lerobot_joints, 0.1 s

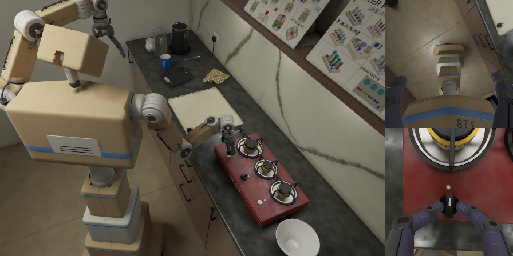R joints 5 15 46 92 39 -97 65, 231 -634 123, 10 -18 -98, -87 -49 0, 18, tips 0 -16 146, 0 19 148. L joints 158 -19 -142 64 0 88 -48, 347 -13 598, 0 0 -100, 0 -100 0, 126, tips 0 75 146, 0 -74 147. Torso joints 722. Base. Camera -803 -476 1333, 70 3 -72, 8 -100 3
{"right_j1.pos": 5.1, "right_j2.pos": 15.5, "right_j3.pos": 46.3, "right_j4.pos": 92.3, "right_j5.pos": 38.5, "right_j6.pos": -96.7, "right_j7.pos": 65.5, "right_grip.pos": 14, "right_thumb_x.pos": 0.0, "right_thumb_y.pos": -15.6, "right_thumb_z.pos": 145.8, "right_index_x.pos": 0.0, "right_index_y.pos": 18.6, "right_index_z.pos": 148.3, "left_j1.pos": 157.8, "left_j2.pos": -18.7, "left_j3.pos": -141.8, "left_j4.pos": 63.7, "left_j5.pos": 0.4, "left_j6.pos": 87.6, "left_j7.pos": -47.8, "left_grip.pos": 100, "left_thumb_x.pos": 0.0, "left_thumb_y.pos": 74.6, "left_thumb_z.pos": 146.0, "left_index_x.pos": 0.0, "left_index_y.pos": -74.1, "left_index_z.pos": 146.5, "t1.pos": 721.7, "forward.pos": 0.0, "left.pos": 0.0, "turn_left.pos": 0.0}

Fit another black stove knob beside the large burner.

{"right_j1.pos": 4.7, "right_j2.pos": 16.0, "right_j3.pos": 44.5, "right_j4.pos": 91.5, "right_j5.pos": 39.0, "right_j6.pos": -96.1, "right_j7.pos": 67.1, "right_grip.pos": 2, "right_thumb_x.pos": 0.0, "right_thumb_y.pos": 23.1, "right_thumb_z.pos": 118.7, "right_index_x.pos": 0.0, "right_index_y.pos": -36.4, "right_index_z.pos": 102.7, "left_j1.pos": 157.8, "left_j2.pos": -18.8, "left_j3.pos": -141.8, "left_j4.pos": 63.6, "left_j5.pos": 0.4, "left_j6.pos": 87.6, "left_j7.pos": -47.8, "left_grip.pos": 100, "left_thumb_x.pos": 0.0, "left_thumb_y.pos": 74.6, "left_thumb_z.pos": 146.0, "left_index_x.pos": 0.0, "left_index_y.pos": -74.1, "left_index_z.pos": 146.5, "t1.pos": 721.8, "forward.pos": -0.1, "left.pos": 0.0, "turn_left.pos": 0.0}
